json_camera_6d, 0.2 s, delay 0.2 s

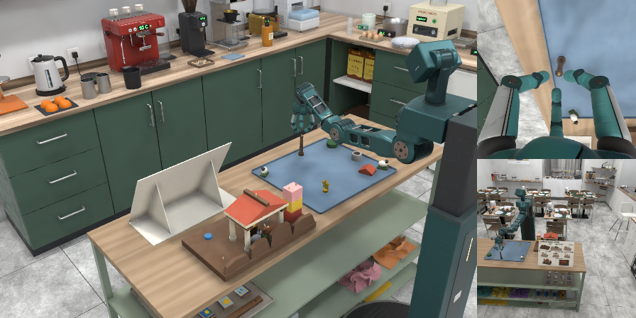R 298 -146 2208, 4 80 59, -2 59 -81, 29, tips 0 -23 152, 20 11 152, -20 12 152. Base. Camera 1111, -4 -87 -49
{"arm": {"position": [0.298, -0.146, 2.208], "rotation": [0.999, -0.026, -0.039, -0.016, 0.593, -0.805], "gripper": 0.029, "thumb": [0.000, -0.023, 0.152], "index": [0.020, 0.011, 0.152], "middle": [-0.020, 0.012, 0.152]}, "base": [0.000, 0.000, 0.000]}

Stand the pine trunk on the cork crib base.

{"arm": {"position": [0.299, -0.139, 2.210], "rotation": [0.999, -0.026, -0.039, -0.016, 0.593, -0.805], "gripper": 0.029, "thumb": [0.000, -0.024, 0.152], "index": [0.019, 0.011, 0.152], "middle": [-0.020, 0.012, 0.152]}, "base": [0.000, 0.000, 0.000]}
